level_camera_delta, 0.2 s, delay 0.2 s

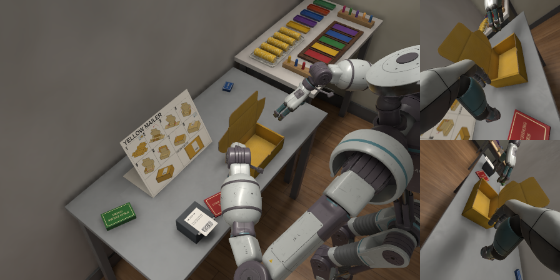R 362 1394 1408, -23 94 24, -79 -3 -62, 68, tips 21 14 153, 30 102 155, 6 102 154. L 93 1391 1089, -23 97 11, -19 7 -98, 80, tips 21 -8 153, 30 -108 154, 5 -109 154. Base. Camera 1528, 0 75 66, 100 0 0

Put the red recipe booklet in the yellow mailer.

R487505607491528497501t500500500i500500500m500500500 L466536416498432475533t500518500i500484500m500482500 B500500500
